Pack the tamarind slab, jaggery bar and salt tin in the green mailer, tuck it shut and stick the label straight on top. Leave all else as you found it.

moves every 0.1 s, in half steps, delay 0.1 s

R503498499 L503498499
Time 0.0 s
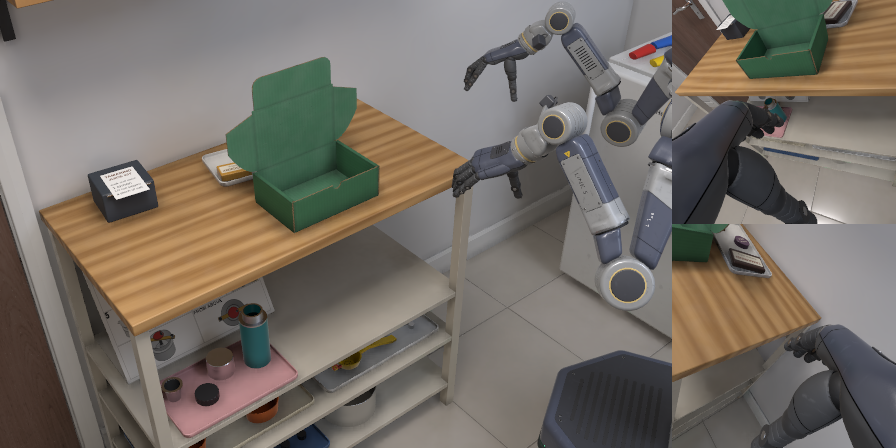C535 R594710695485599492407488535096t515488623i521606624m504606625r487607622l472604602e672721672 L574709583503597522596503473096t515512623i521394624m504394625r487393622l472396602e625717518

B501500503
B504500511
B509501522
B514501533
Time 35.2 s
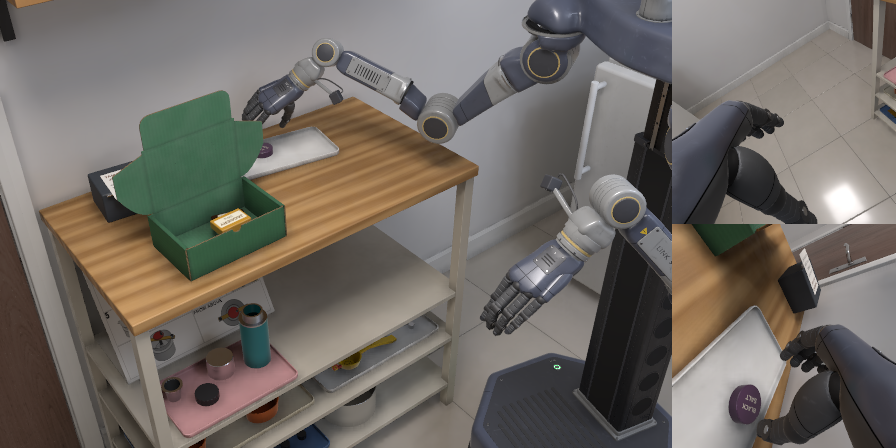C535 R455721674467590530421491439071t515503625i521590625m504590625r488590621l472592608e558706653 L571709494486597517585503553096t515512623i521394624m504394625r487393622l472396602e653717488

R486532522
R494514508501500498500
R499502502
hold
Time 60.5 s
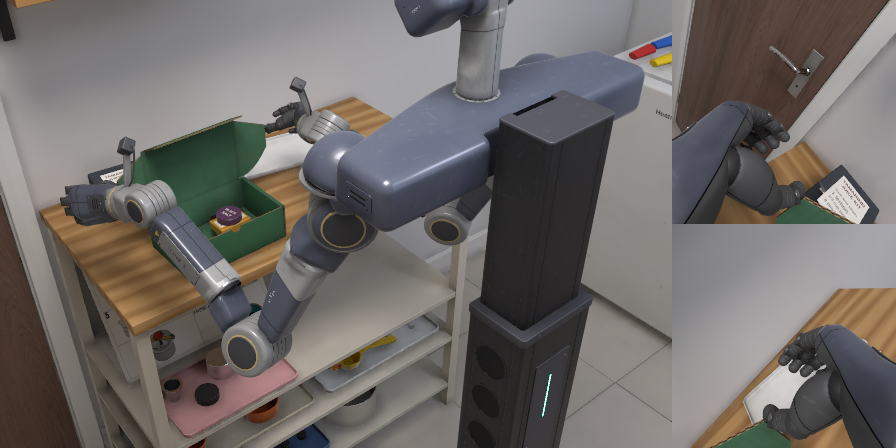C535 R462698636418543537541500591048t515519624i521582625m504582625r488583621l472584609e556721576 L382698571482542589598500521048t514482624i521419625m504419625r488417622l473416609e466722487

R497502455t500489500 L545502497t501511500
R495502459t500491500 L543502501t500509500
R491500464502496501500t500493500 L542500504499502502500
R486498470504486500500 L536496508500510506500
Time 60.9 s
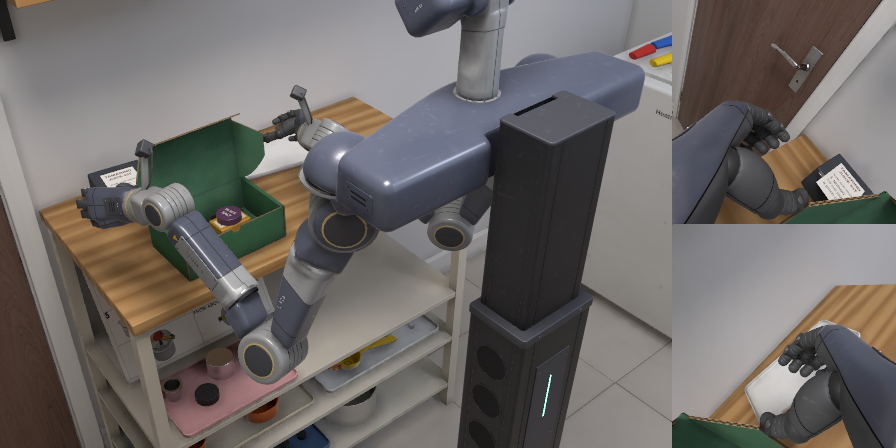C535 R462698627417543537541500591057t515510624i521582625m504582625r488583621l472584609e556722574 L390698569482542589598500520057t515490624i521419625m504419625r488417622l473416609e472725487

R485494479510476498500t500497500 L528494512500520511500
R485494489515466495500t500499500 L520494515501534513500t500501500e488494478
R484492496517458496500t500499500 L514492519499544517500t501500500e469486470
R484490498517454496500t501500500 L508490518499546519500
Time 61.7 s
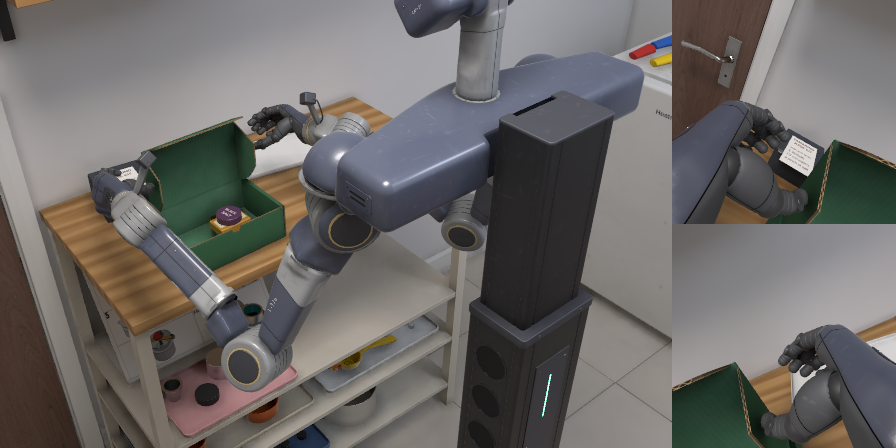C535 R454696621410544498488479597056t514511624i521582625m504582625r488583621l472584609e565725577 L398696576520543588593521469056t514489625i521419625m504419625r488417622l473416609e464720479

R484490496517452496500 L512490518500548520500t502501500
R485492494517454496500t503499501 L514490519500548520500
R482492490519454497500t503499500 L516490520500548520500
R482494490517452496500 L516490518500546520500t503501499
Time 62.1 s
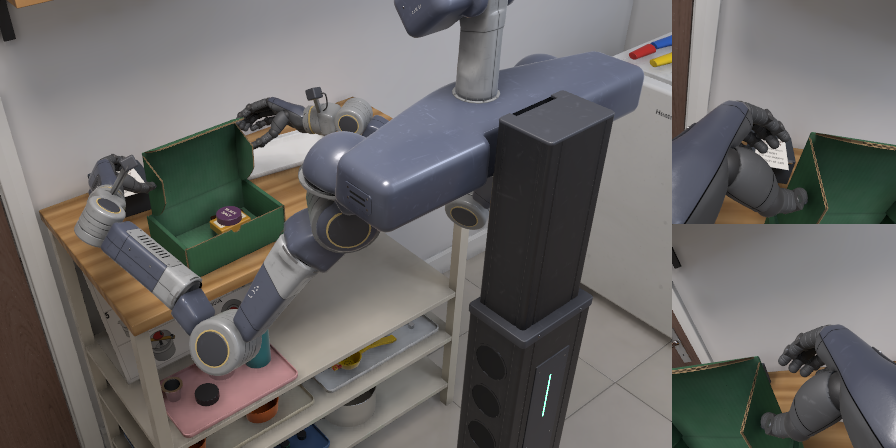C535 R450694619417549473454467582056t514511625i521582625m504582625r488583621l472584609e569720591 L401695580544549576571533438055t514489625i521419625m504419625r488417622l473416609e452712481

R485494489518452494500t503500500 L517490516500546520500
R488492488517454496500t503500500 L517492516500544520500
R488492488514458497500 L518492514499540517500
R489492489512470498500t502501500 L513494510499530513500t503499500
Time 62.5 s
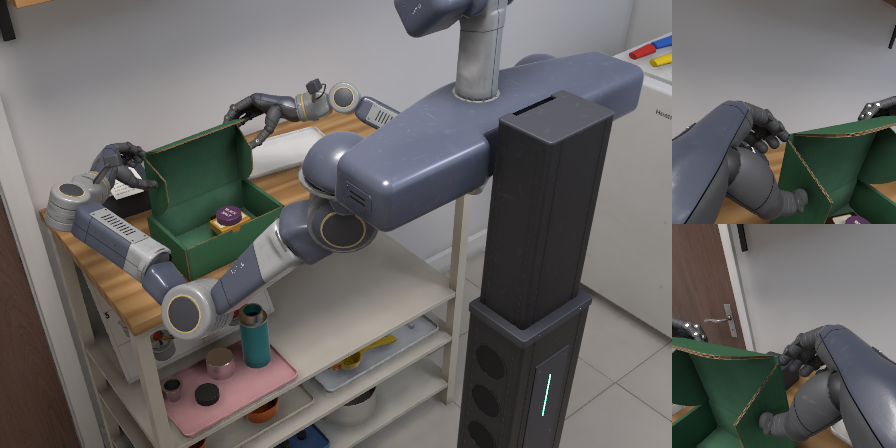C535 R446694617433557453427460556056t515511625i521582625m504582625r488583621l472584609e568708605 L404693583560556557539541418056t515490624i521419625m504419625r488417622l473416609e442701489

R496492490509480499500 L510496506499520508500
L508496501500510504500t502498501
Rt502502500 Lt502497501
hold
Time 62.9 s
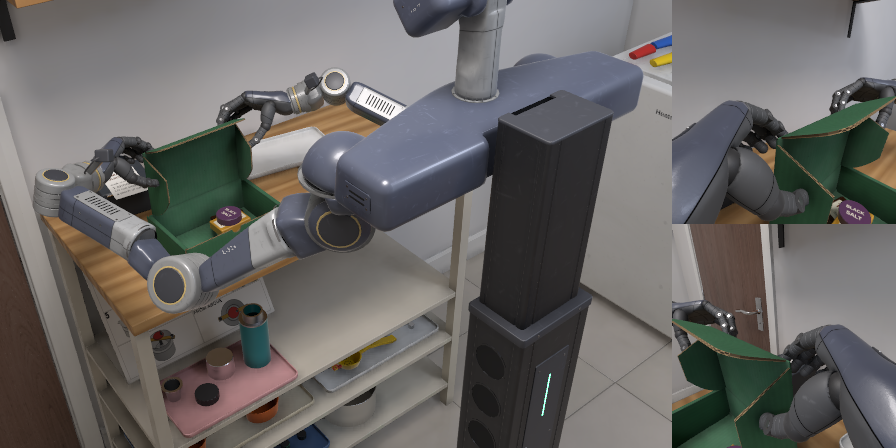C535 R445693615442562447419457540057t515510625i521582625m504582625r488583621l472584609e564703608 L406693584565561546521543412057t515490624i521419625m504419625r488417622l473416609e437694495

Rt502503499
Lt502497500
L504500500t502497500
R505502493 L506504496t502497500
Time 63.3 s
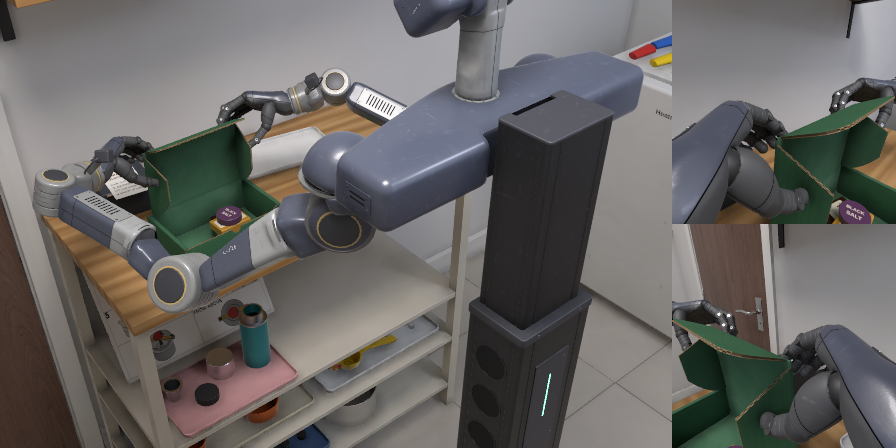C535 R445693615442561447419457540056t515511624i521582625m504582625r488583621l472584609e564703608 L406693584565561546521543412055t515489625i521419625m504419625r488417622l473416609e437694495

R507508488 L510508491
R512516481499500502500t503502501 L515516485e507512483
R516524476 L517522479
R517530475 L518528477t500499500
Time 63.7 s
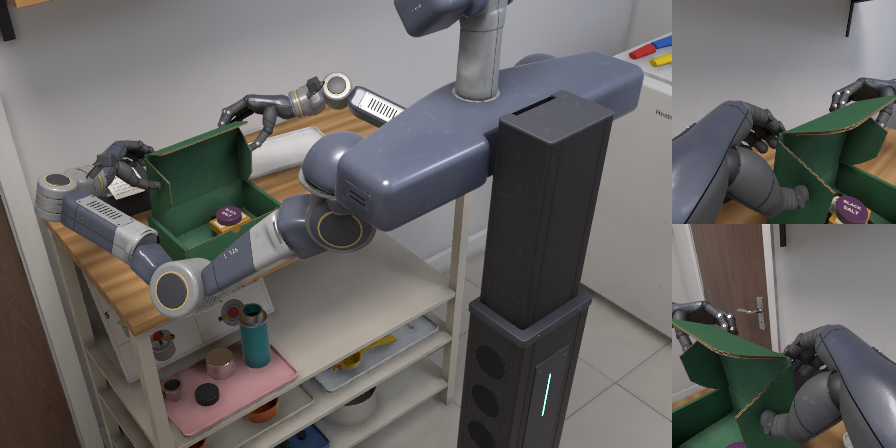C535 R446695613441561447419457540054t516513624i521582625m504582625r488583621l472584609e565705607 L407695582565561546522543412053t517487625i521419625m504419625r488417622l473416609e438696493

R516532476 L520532478t499500500
R518532477t500499500 L520534478498500499500t499501500
R518534477e520522484 L522532479
R517534479t499499500i500498500 L519532480
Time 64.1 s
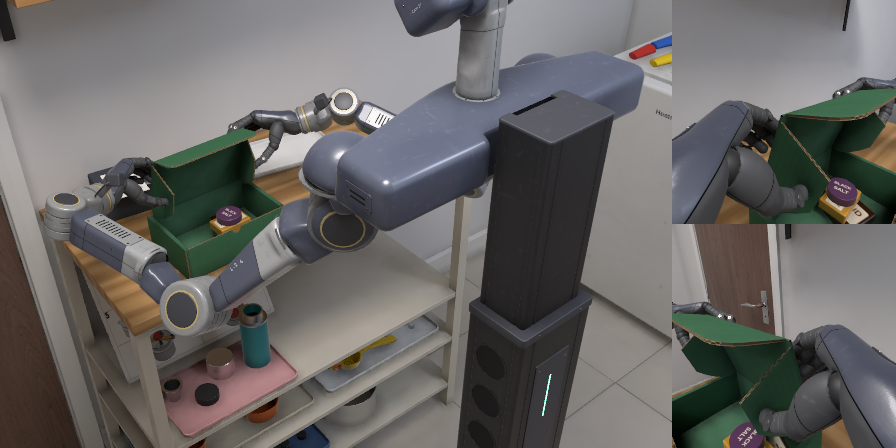C535 R450702608441561447419457540054t517513624i521583625m504582625r488583621l472584609e570711602 L411702577565561546522543412053t516486624i521418625m504419625r488417622l473416609e443702488

R517534479 L518534482t500502500
R517534481t499499500 L518534484
R514532482i500497500 L515530485
R510524487 L512522488
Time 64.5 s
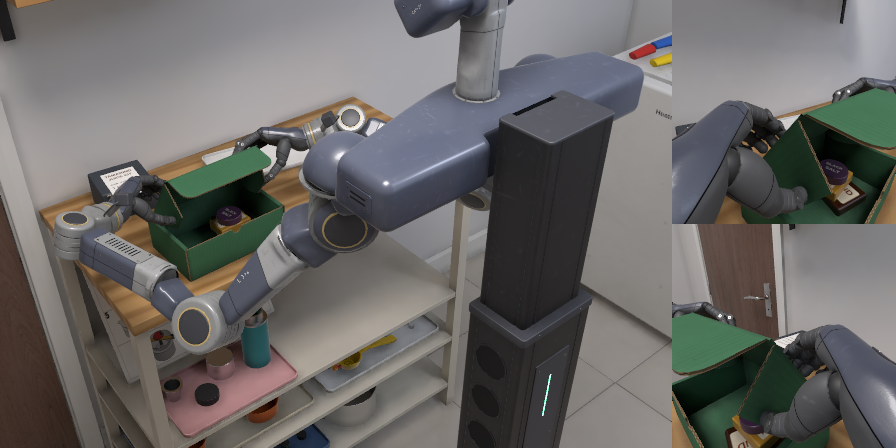C535 R453709604441561447419457540056t515512624i521583625m504583625r488583621l472584609e574716598 L414710573565561546522543412055t514488624i521417625m504418625r488417622l473416609e447708485

R508516492i500497500 L509514493500500500500
Rm500498500r499499500 Lm500501501
Rt502501501 Lr500501500
Rr499498500 Lr500502500
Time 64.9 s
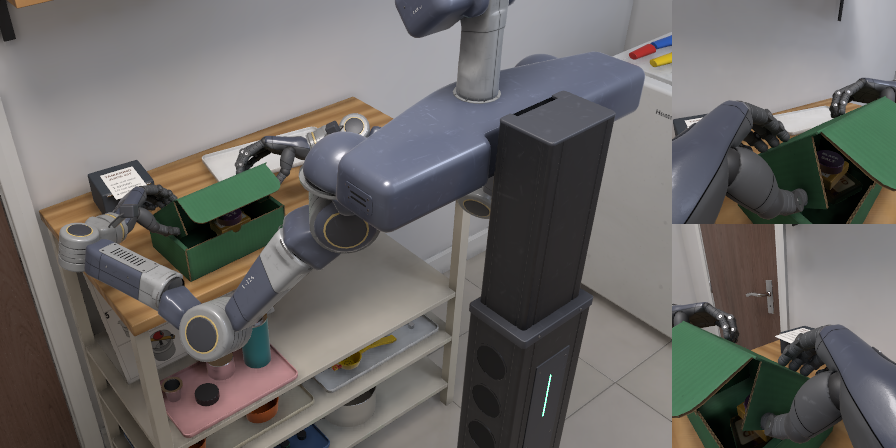C535 R454713602441560447419456540056t514511624i521581625m504583625r488584621l472584609e575718595 L416713571565561546522543413057t514490624i521418625m504417625r488416622l473416609e449710484

Rt503502500m500498500 Lt502498500m499502500
Rt502502500m500499500r500499500l500496500
R504502502t501501500l500497500 Lt503497500
R507500505t500500501i500499500m499500500r500499500l500501500 Lr499502500
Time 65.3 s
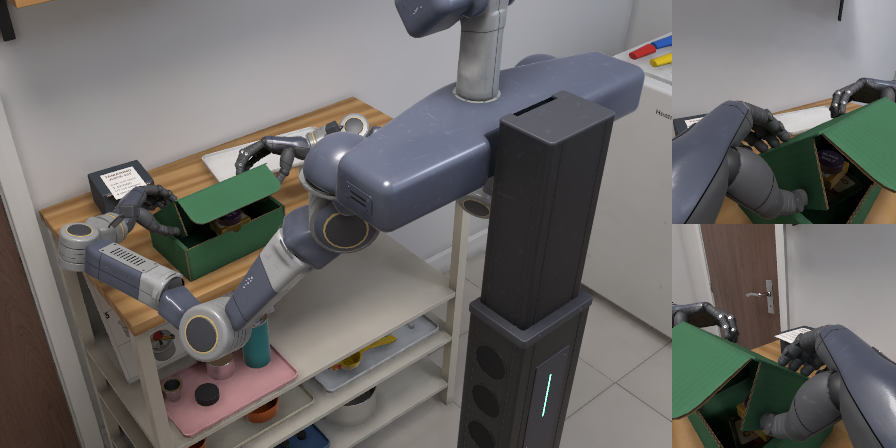C535 R454713602441561447419456540056t514510625i521581625m504583625r487584621l472583609e575718595 L416713571565561546522543412057t514490624i521418625m504417626r488417622l473416609e449710484

R512494512t500498500i500501500m500501500r500501500
R521482522t500497500i500503500m500502500r500503500l500505500
R527468529501502498500t500499500i500502500m500501500r500501500l500502500 L503500499t503501500i500496500m500498500r500498500l501499500
R529454529503506493500t500496500i500508500m500505500r500505500l500506499 Lt502502500m500497500r500497500
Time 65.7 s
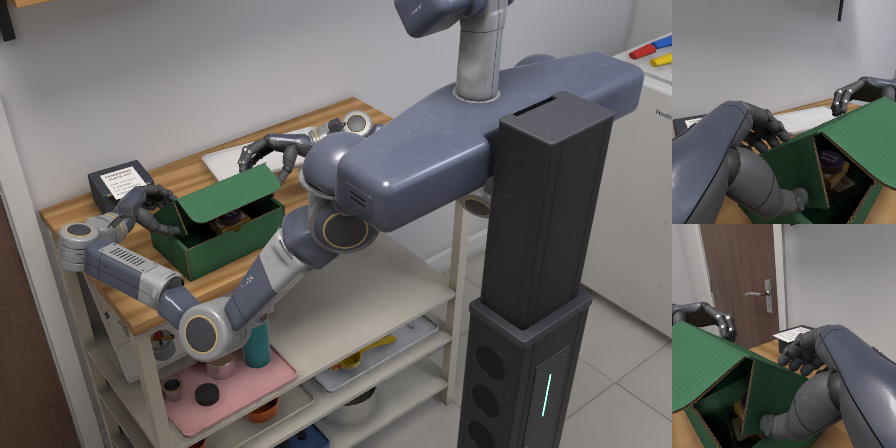C535 R457711604441561447419457540059t514509625i521582626m504584625r488585621l472585609e576718596 L416713571565561546522543412056t515489624i521418625m504417626r487417622l473416609e449710484

R525446517509512484500t501492500i500511500m500509500r500509500l500509498 L502502496t502503500r500497500l500499500
R517438496514520476500r500508500 L502502494t501503500m500498500r500498500l500498500
R503436473518526468500 L500500494
R485440453517528464500 L499500493t500502500l500498500
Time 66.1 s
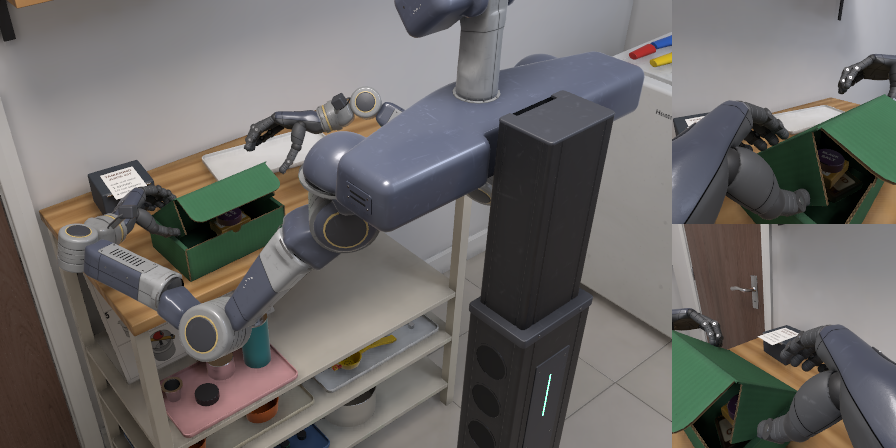C535 R461701608444571456418463545076t514502625i521593626m504592625r488593622l472594607e577713602 L415713571565561546522543412062t516491624i521415625m504413626r487413621l473414609e449710484

R468446437516530461500e405410551 L499500493
R455458427515530459500e377392535 Lm499502499
R445472423514528456500 L500500496t500501500r500502500
R443490424514526456500 Lm500503499
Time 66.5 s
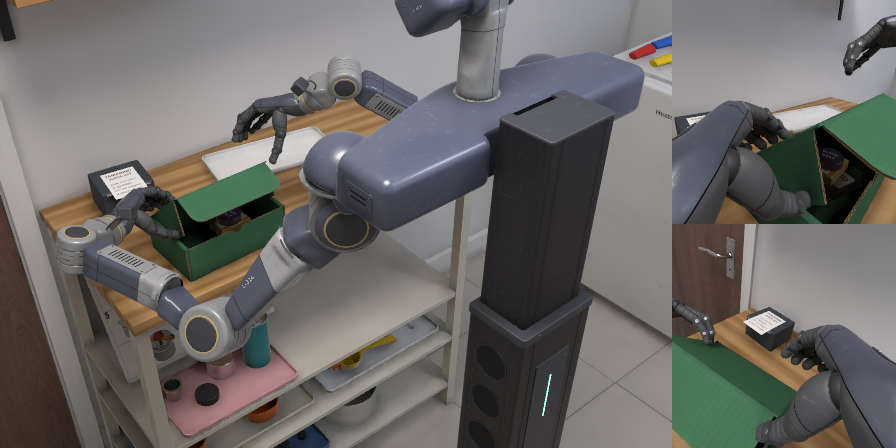C535 R456690596462589477421481559079t514500625i521594626m504594625r488594621l472594608e558694612 L415713570565561546522543412065t516493624i521414625m504412625r488412621l473412609e449709484

R447508430513524458500 L502500496t499500500
R456524440513524460500 Lm500503500r499503500
R468530456512520466500 Lt499499500m500504500
R481526473510514476500 Lr499504500
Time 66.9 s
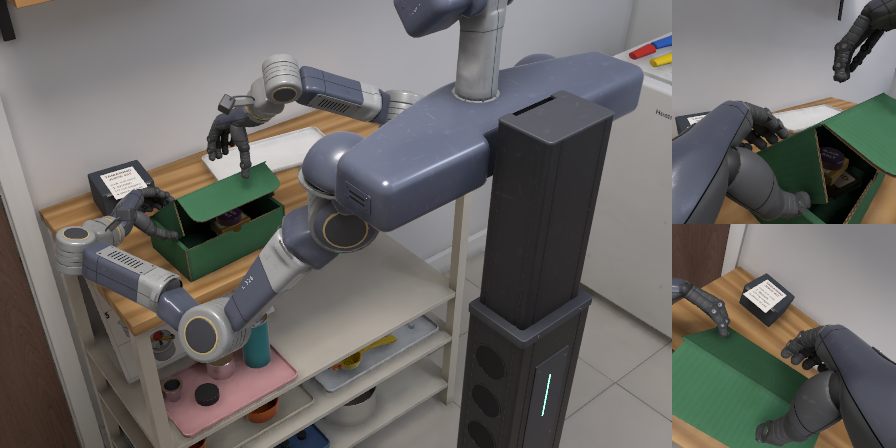C535 R444692582490599492431499573079t515500625i521594626m504594625r488594621l472594608e530676601 L415714569565561546522543412065t515493624i521414625m504412625r488412621l473412609e449709484

R493518486505508487500 Lr500504500
R500508496502502494500 Lm500504500
hold
Lm500504500
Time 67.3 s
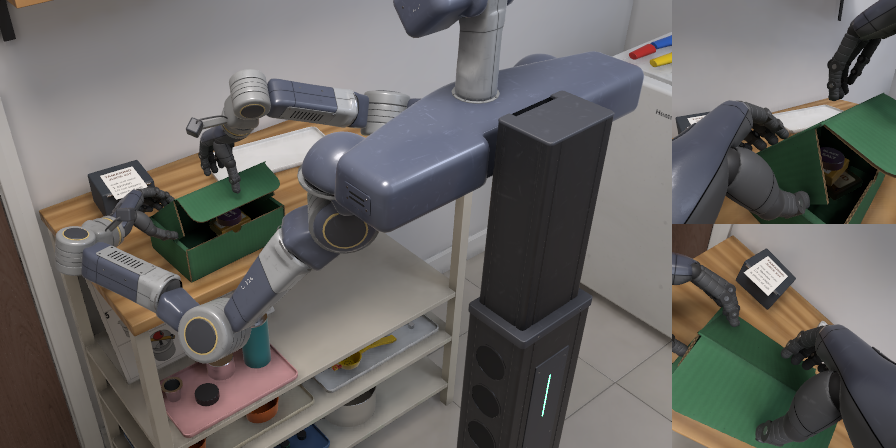C535 R442696578503600497437504577079t515500625i521594626m504594625r488594621l472594608e523672593 L415713569565561546522543412064t515492624i521414625m504413625r487413621l473412609e449709484

hold
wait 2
R505504498t500498500
R505508498501500503500t501502500i500498500m500499500r500497500l500499500 Lr501503501
R506512496505500504500t501501500i500497500m500497500
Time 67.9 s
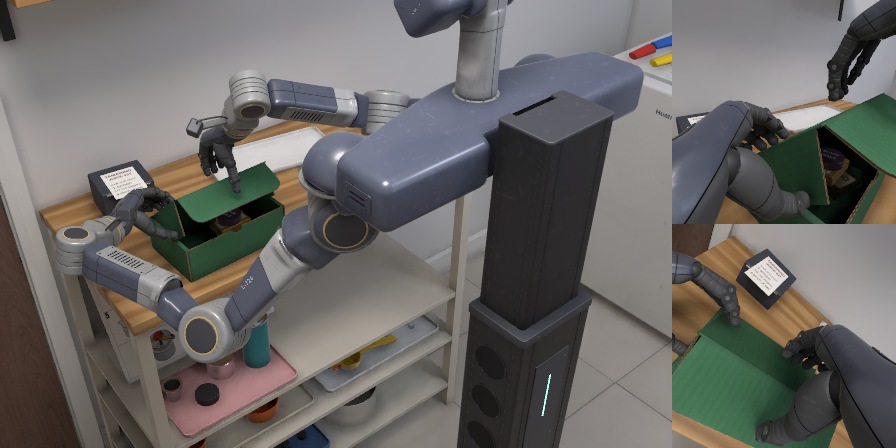C535 R442697578502600497436504577079t514500625i521594626m504594625r488594621l472594608e523672593 L415713569565561546522543412063t515492624i521414625m504414625r487414621l473412609e449709484

R507516494507500505500t500502500i500496500m500495500r500496500l500498501
R507516494508500508500t500502499i500497500 Lm500504500r500503500
R506514496508500508500i500497500m500497500r500497500l499500500e508508508
R505512498510500508500t500503500
